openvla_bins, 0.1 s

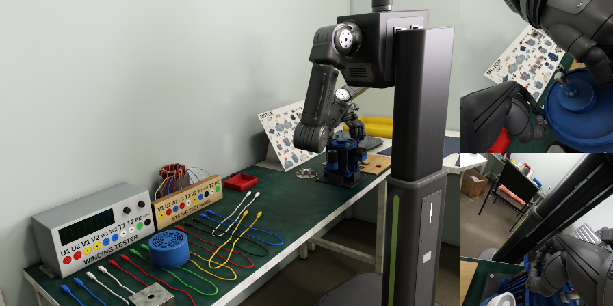R 539 -52 1577, 11 97 20, 29 16 -94, 8, tips 14 25 90, 15 54 92, 5 36 62, -9 34 56, -18 32 50. L 403 -40 1576, 4 92 38, 33 35 -88, 9, tips 14 -24 90, 15 -54 92, 6 -37 62, -8 -33 56, -18 -33 50. Base. Camera 627, -8 -95 -29

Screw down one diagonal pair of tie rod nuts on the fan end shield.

128 128 128 128 132 129 7 128 128 128 128 127 128 128 128 128 128 128 128 128 128 128 128 128 128 128 132 129 7 128 128 128 128 129 128 128 128 128 128 128 128 128 128 128 128 128 128
